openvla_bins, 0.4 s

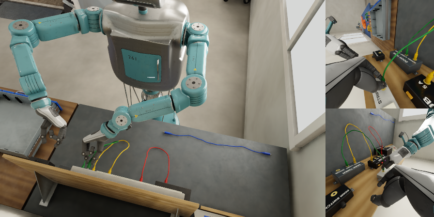R -421 127 822, -33 93 16, 94 32 7, 17, tips 15 25 124, 15 69 125, 6 44 74. L -277 202 844, -16 98 11, 97 18 -16, 0, tips 15 -39 125, 15 -61 127, 7 -44 64. Base. Camera 1947, 0 -53 -85

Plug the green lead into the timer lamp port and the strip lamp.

128 128 128 128 128 128 44 128 128 128 128 128 128 128 128 128 128 131 126 128 128 128 0 128 128 128 128 128 128 128 128 128 128 128 128
